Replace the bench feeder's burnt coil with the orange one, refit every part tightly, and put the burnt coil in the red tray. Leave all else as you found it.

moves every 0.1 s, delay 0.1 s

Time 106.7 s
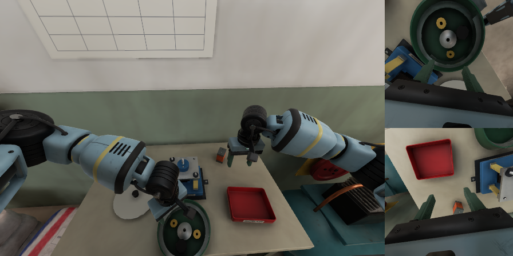C537 R548605328500600500400500495070e614561290 L483625293500600500418500443070e412542298

L501474507500553500500
L502475509500553501500
L502478512500553501500
L504480516500553500500
L504484519500552500500
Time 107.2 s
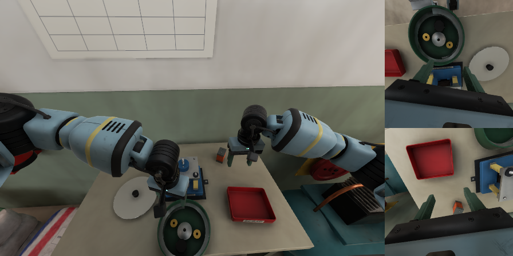C537 R548605328500600500400500495070e614561290 L484612298500600500407500536070e411533297

L504486522500551500500e503494500
L504487523500550500500
L504487523500551500500
L504487522500551500500
L504487523501550500500
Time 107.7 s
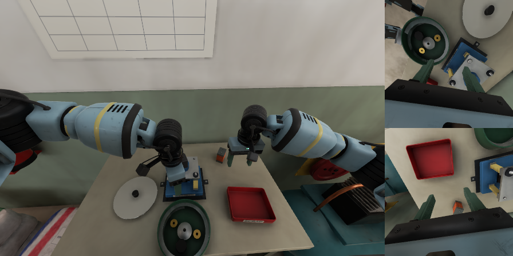C537 R548605328500600500400500495070e614561290 L486604310500600499473501596070e413531297

L504490523501550500500
L505493523500550501500
L505496524500550501500e511503504
L505498526500550500500e510504504
L505499526500551500500e511506504
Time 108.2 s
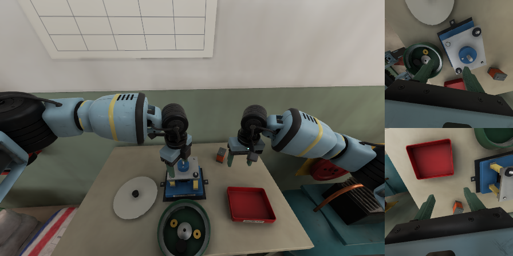C537 R548605328500600500400500495070e614561290 L489600322499600500560501580070e416533298

L505500526500551500500e512508504
L504500524501547500500e512507503
L503501519500538500500
L503500513500526500500
L501501506500512500500
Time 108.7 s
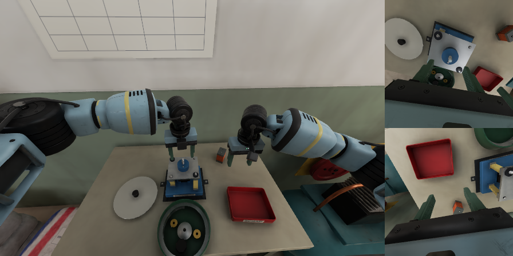C537 R548605328500600500400500495070e614561290 L491600335500600500599500512070e422536300

L500500502501503500500
hold
hold
L500509499
L500519499
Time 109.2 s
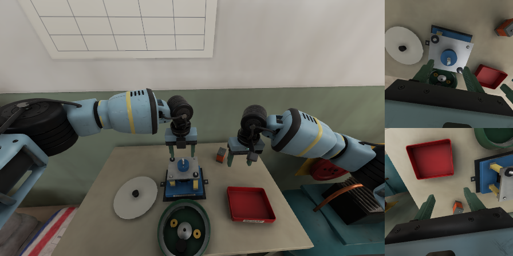C537 R548605328500600500400500495070e614561290 L491600336500600500600500505070e423537301

L500529500
L500533500
L500530499
L500523500
L500513500
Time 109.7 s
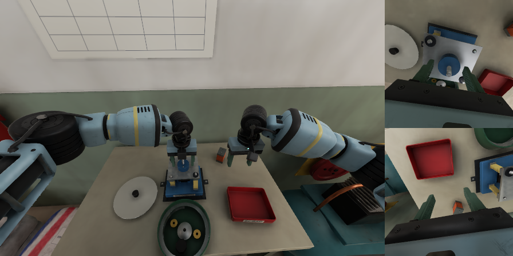C537 R548605328500600500400500495070e614561290 L491615335500600500600500506070e424544301

L500505500
hold
L500499500500500500460
L500500500500500500460
L500500500500500500460
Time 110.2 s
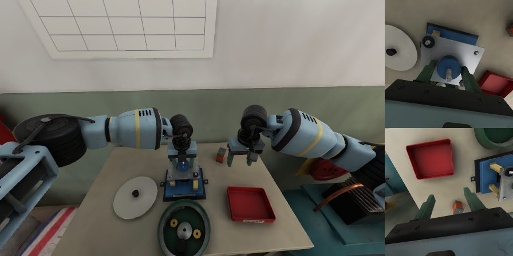C537 R548605328500600500400500495070e614561290 L491617336500600500600500506054e424546301

L500500500500500500490
L500499500500500500490
L500493500500500500490
L500485500
L501478501
L501477501
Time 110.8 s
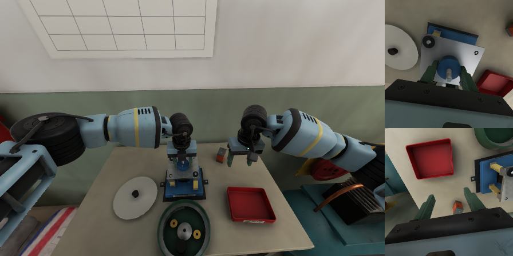C537 R548605328500600500400500495070e614561289 L491614335500600500600500506051e424545301

L500483499
L500489500
hold
hold
hold
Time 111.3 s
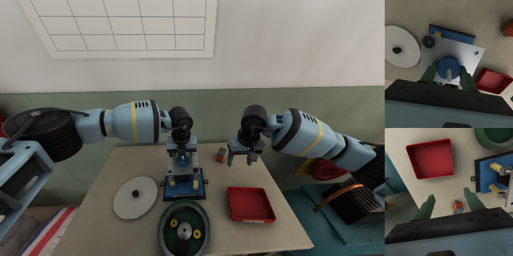C537 R548605328500600500400500495070e614561290 L491609336500600500600500506051e424542301

hold
L501497499
hold
hold
L500497499
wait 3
R489501501500500500503 L488496498
R475502502 L474496497
R460503504 L458496496e464495491
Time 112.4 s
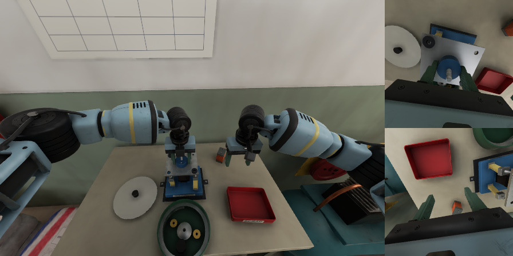C537 R544606328500600500400500495073e612561291 L488610335500600500600500505051e421542301

R451504506 L449497495e458494486
R447504506 L446497494e455496483
R447504506 L446495494e456496480
R449506505 L447497494e459498478
R448503506 L446495495e461497475
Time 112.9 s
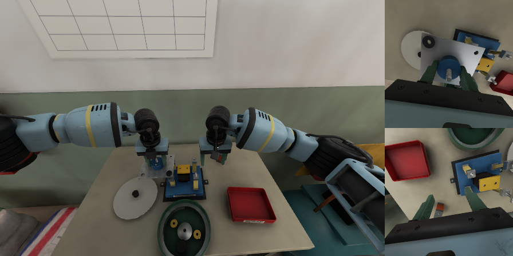C537 R519608331500600499400500495073e592563301 L462610332500600500600500505051e400541293

R448503505 L447496495e464498474
R450505505 L448498494e467500474
R459504504 L457498495e474500478
R469502503 L468496497e482500483
R484501502 L484496498e491499491
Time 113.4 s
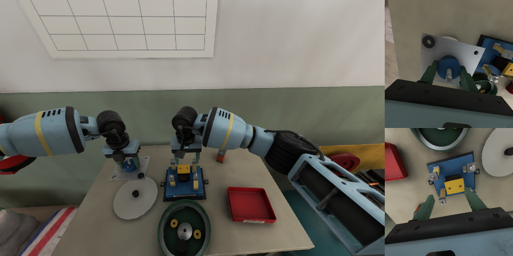C537 R494610334500600499400500495073e567562306 L436610330500600500600500506051e381541279

Le498498497
hold
R501500499
hold
L500496499
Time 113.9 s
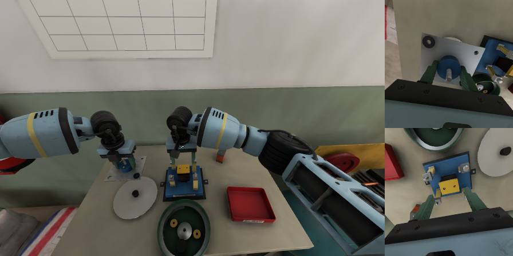C537 R491610335500600500400500495073e562562306 L433610330500600500600500506051e378541277

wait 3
R500500499
hold
hold
R500512500
R500524500500499500500
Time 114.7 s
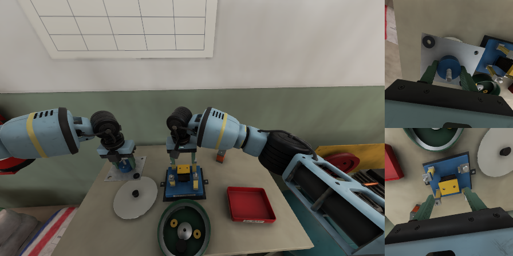C537 R491610335500600500400500495073e562562306 L433610330500600500600500506051e379541277

R500531500
R500527500
R500517500
hold
hold
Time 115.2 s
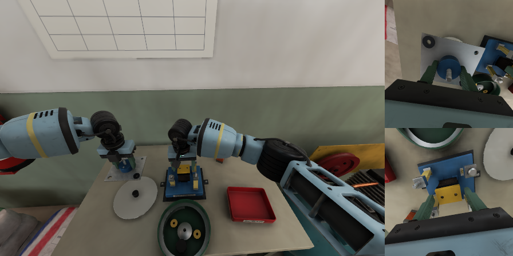C537 R491623335500600499400500494073e562568304 L433610330500600500600500506051e379541277

R500499499501500500460
R500500499501500500460
R501500499500500500460
R501500500500500500460
R501499500500500500490
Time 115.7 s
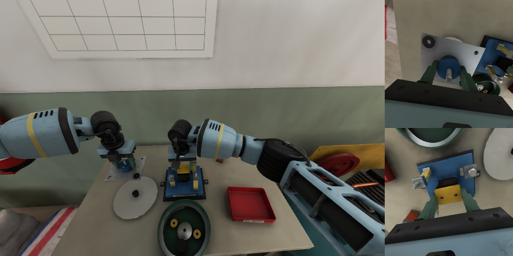C537 R491623335500600500400500494055e562568305 L433610330500600500600500506051e379541277

R500494500500500500490
R500489499500500500490
R500491499
hold
R501499500
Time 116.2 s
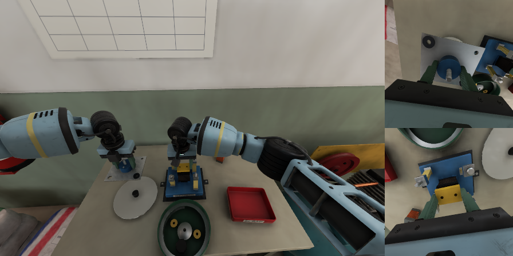C537 R491620335500600500400500494055e562567305 L433610330500600500600500506051e379541277

hold
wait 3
R500487499
R502475500500499500500
R511474507500494500500
R523482513499488500500
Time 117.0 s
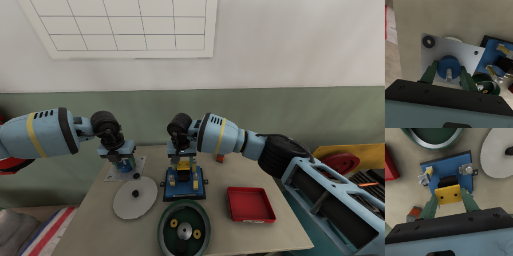C537 R491615335500600500400500493055e562564306 L433610330500600500600500506051e379541277

R533490519499485500500
R538496522500483500500
R538499522500482500500
R538500522500481500500
R538501522500481500500
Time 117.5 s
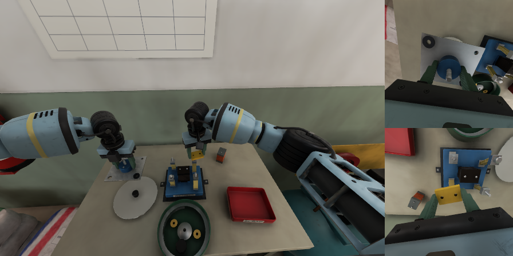C537 R507610345500600500406500466055e574560306 L433610330500600500600500506051e378541277

R539502523500481500500
R538506522500481500500
R536510521500481500500
R537513521500481500500
R537513521500481500500
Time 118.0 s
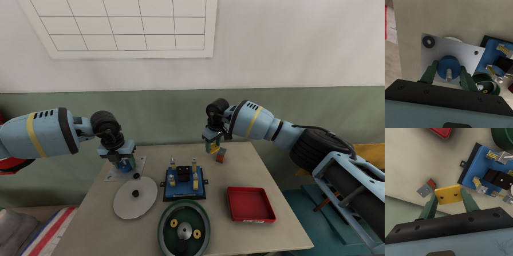C537 R527613357500600500423500436055e583559304 L433610330500600500600500506051e378541277

R536513521500481500500
R535513520500482500500
R530511517501485500500
R523508512501488500500
R511503506
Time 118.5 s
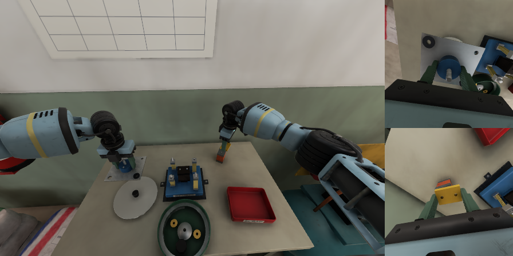C537 R546620368500600500448499415055e587560303 L433610330500600500600500506051e379541277

R504500502500498500500
R500499500
hold
R498501500
R492509505
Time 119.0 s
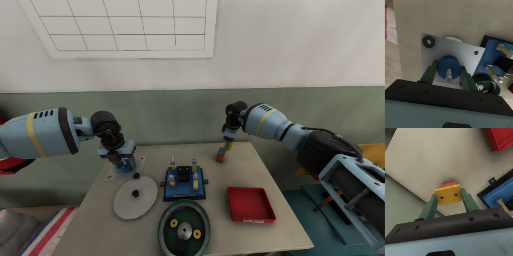C537 R549621370500600500453500412055e587561303 L433610330500600500600500506051e379541277

R486518509500499500500
R486524509
R491525506
R496516502
R499505500
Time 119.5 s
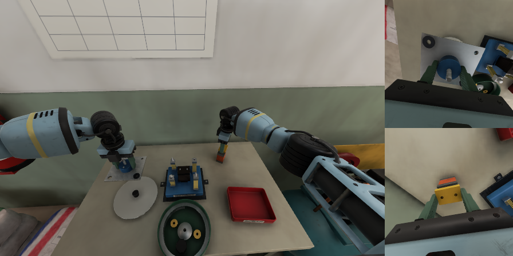C537 R544630374500600499454499411055e577564305 L433610330500600500600500506051e379541277

hold
hold
R501501500
R501501500500499499500
R500506500
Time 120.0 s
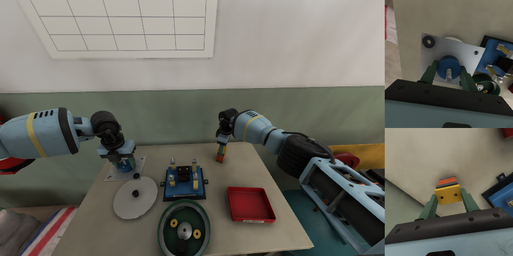C537 R543632374500600500454500411055e575565305 L433610330500600500600500506051e379541277

R500509500500500500500
R500507499
hold
hold
R501501499500500500517
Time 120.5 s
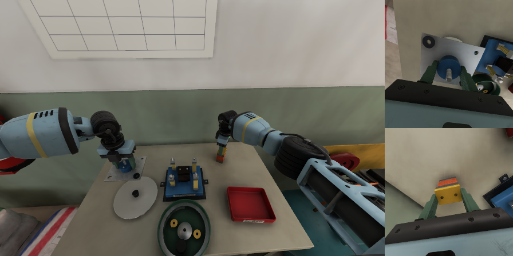C537 R543635374500600500454500411055e574566305 L433610330500600500600500506051e379541277

hold
hold
hold
R499492499
R497482498500501500500
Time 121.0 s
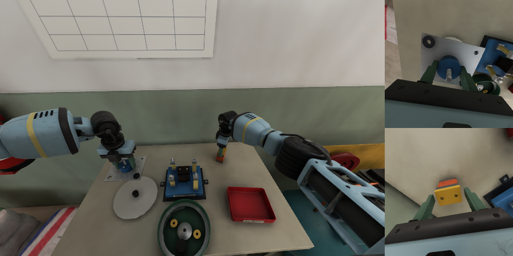C537 R543635374500600500454500411072e574566304 L433610330500600500600500506051e379541277

R491473494500506500503
R482470486500512500500
R475471481500516500500
R472474478500518500500
R471476478500518500500
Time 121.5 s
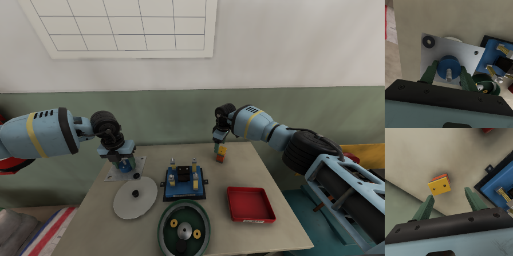C537 R536622369500600500441500419075e579561305 L433610330500600500600500506051e379541277

R470477478500518500500
R470480477500518500500
R469486476500519500500
R467492476500519501500
R466496475500518501500
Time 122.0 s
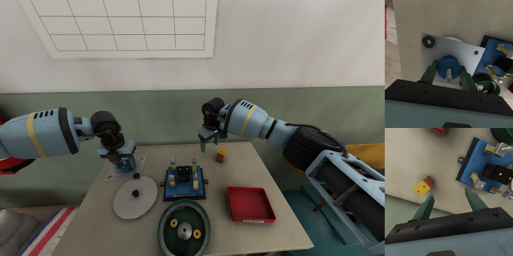C537 R520611357501600500418501443075e578559306 L433610330500600500600500506051e379541277

R466499474500518500500
R465500474500519500500
R465500473500518500500
R466500473500518500500
R469500476500516500500
